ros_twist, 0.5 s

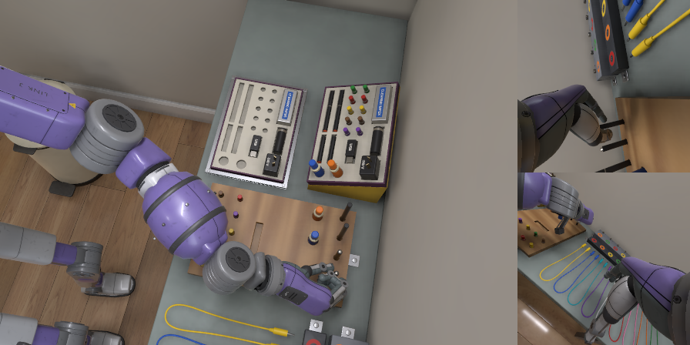R 362 -192 129, -10 0 -99, 99 0 -10, 96, tips 15 -12 123, 21 106 124, 4 106 125, -13 107 122. L 686 38 41, 61 54 -57, -66 75 0, 6, tips 15 -32 124, 15 -63 125, 6 -43 74, -10 -40 66. Base. Camera 572 -119 914, -4 37 -93, 100 7 -2

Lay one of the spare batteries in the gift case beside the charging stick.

right_twist: {linear: {x: 0.000, y: 0.000, z: 0.000}, angular: {x: 0.00, y: 0.00, z: 0.00}}
right_gripper: {position: 0.096}
right_thumb: {thumb_x: 0.000, thumb_y: 0.000, thumb_z: 0.000}
right_index: {index_x: 0.000, index_y: 0.000, index_z: 0.000}
right_middle: {middle_x: 0.000, middle_y: 0.000, middle_z: 0.000}
right_ring: {ring_x: 0.000, ring_y: 0.000, ring_z: 0.000}
left_twist: {linear: {x: -0.002, y: 0.002, z: 0.022}, angular: {x: 0.00, y: 0.00, z: 0.00}}
left_gripper: {position: 0.000}
left_thumb: {thumb_x: 0.000, thumb_y: -0.008, thumb_z: 0.000}
left_index: {index_x: 0.002, index_y: 0.013, index_z: 0.000}
left_middle: {middle_x: 0.000, middle_y: 0.000, middle_z: 0.000}
left_ring: {ring_x: 0.000, ring_y: 0.000, ring_z: 0.000}
cmd_vel: {linear: {x: 0.000, y: 0.000}, angular: {z: 0.000}}
